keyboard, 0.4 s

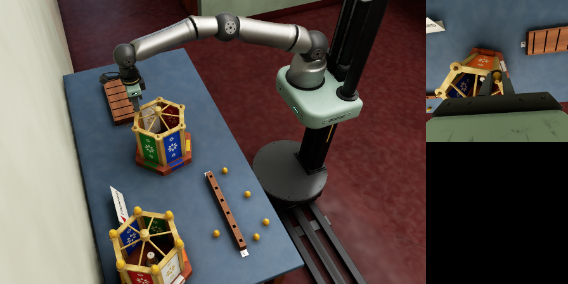R -285 985 1007, 0 100 0, -33 1 94, 20. Camera 1202, 0 76 64, 100 0 0

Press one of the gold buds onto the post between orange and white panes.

> f9 x20
